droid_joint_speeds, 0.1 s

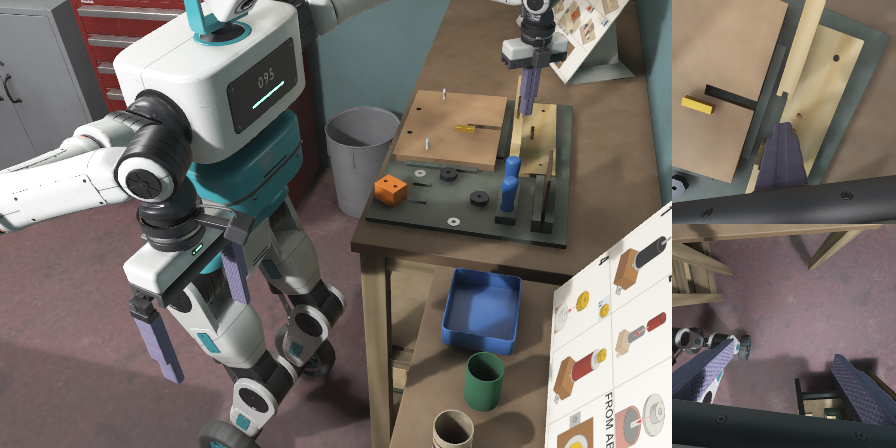R joints -4 105 26 105 -69 106 -158, 346 -448 1101, 0 0 -100, 0 -100 0, 128. L joints 103 64 -104 75 96 -89 -40, 498 483 945, 0 0 -100, 76 65 0, 0. Torso joints 354. Base. Camera 775 -795 1707, -41 64 -65, 87 48 -7

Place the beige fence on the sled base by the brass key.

[-0.02, 0.01, 0.00, -0.01, 0.00, -0.01, -0.01, 0.00, -0.09, -0.15, 0.05, -0.25, 0.01, 0.01, -0.67, 0.73, 0.000, 0.000, 0.000, 0.00]
